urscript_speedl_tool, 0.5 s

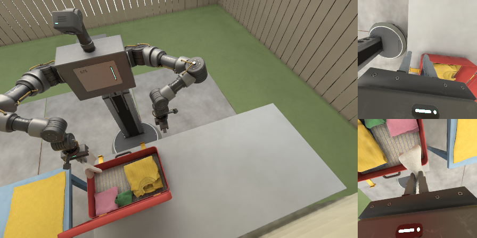R -539 889 359, -5 100 -1, -95 -5 -32, 8. L -120 944 584, 0 100 0, 23 0 -97, 30. Base. Camera 1146, -2 82 57, 100 3 0

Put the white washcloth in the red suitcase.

speedl(in_tool([0.059, 0.141, 0.037, -0.13, 0.01, -0.01]), a=5) # right
rq_move(243) # right
speedl(in_tool([0.000, 0.000, 0.000, 0.00, 0.00, 0.00]), a=5) # left
rq_move(185) # left
set_base([0.000, 0.000, 0.000])
